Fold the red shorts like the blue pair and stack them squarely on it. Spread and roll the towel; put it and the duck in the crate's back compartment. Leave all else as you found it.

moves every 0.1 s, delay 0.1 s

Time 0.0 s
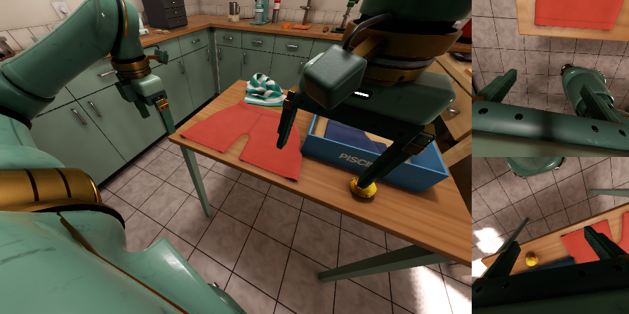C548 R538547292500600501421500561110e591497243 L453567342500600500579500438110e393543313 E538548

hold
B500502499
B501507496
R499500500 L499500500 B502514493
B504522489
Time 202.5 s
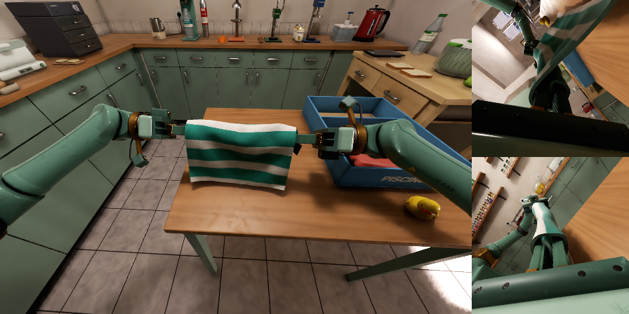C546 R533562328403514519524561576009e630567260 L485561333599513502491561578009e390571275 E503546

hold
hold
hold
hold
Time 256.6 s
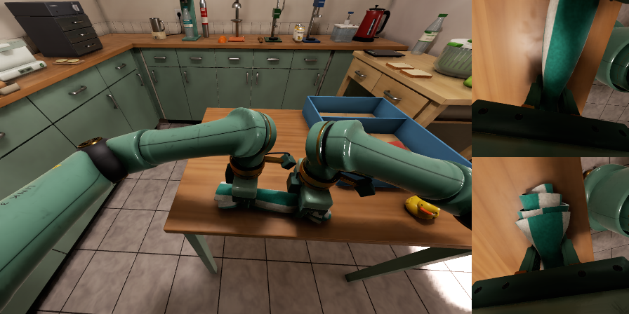C546 R545598301499600500486500401029e613561283 L511596306501600499486499401024e441558305 E503546

R501478501500499499497 L499478500e501482504
R501473502500499499500 L499473501500499501500e501475504
R501471502500499500500 L499472500e501474504
R501472502500498500500 L499472501500498500500e500475503
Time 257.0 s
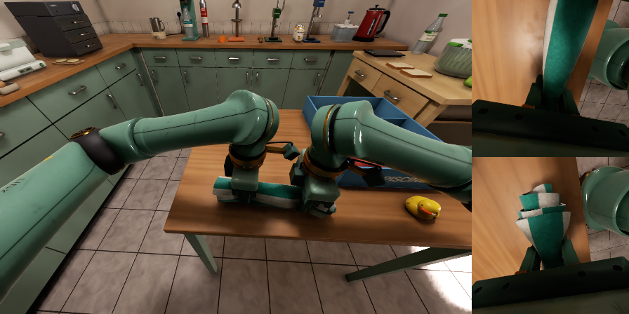C546 R546589302500600500488500401029e613552285 L511588307501600499488499401024e441550307 E503546

R501474502500498500500 L499474501500498500500e500476502
R501475503500498500500e500474502 L499475501500498500500e500477501
R501476503500498500500e501473501 L499476500500498501500e501478501
R501476503500497499500e498476502 L499475501500497501500
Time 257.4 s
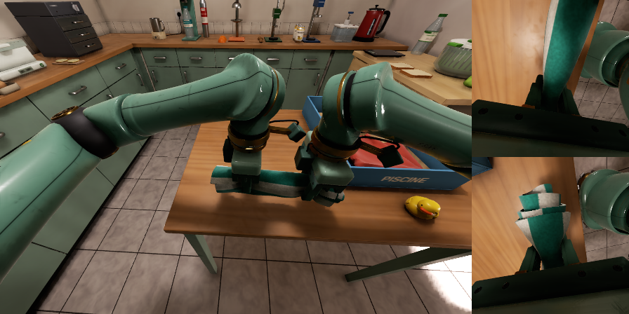C546 R546578303500600501490500400029e613542286 L511577307501600499491499400024e441541308 E503546

R501475503e499477501 L499475501500497501500
R501475504500498500500e499474499 L498475501
R501475505500497500500e500474498 L499476501500498500500
R501480504 L499481501500498500500
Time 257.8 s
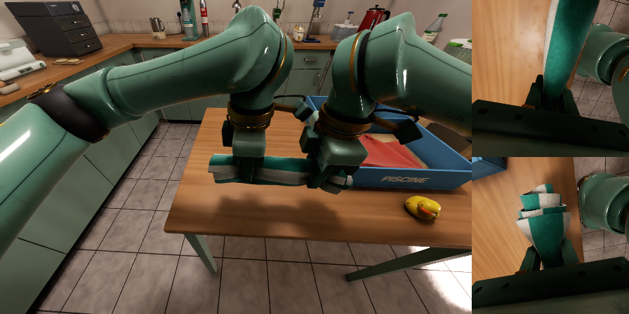C546 R546568305500600500494500400029e613532286 L511567307501600499494499400024e442531307 E503546

L499490500
R501497500
hold
hold
hold
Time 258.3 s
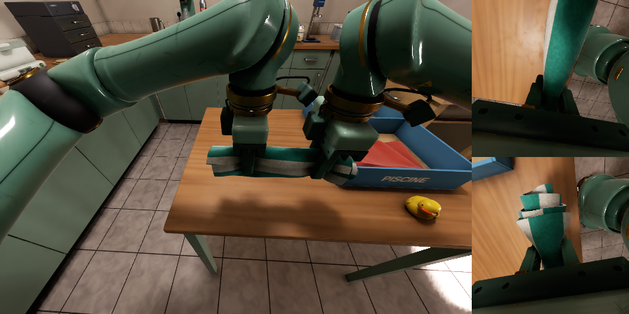C546 R546564305500600500495500400029e612530286 L511563308501600499496499400024e442529307 E503546

hold
B500499500
B502495500
B505489500
B507482500
B509477500
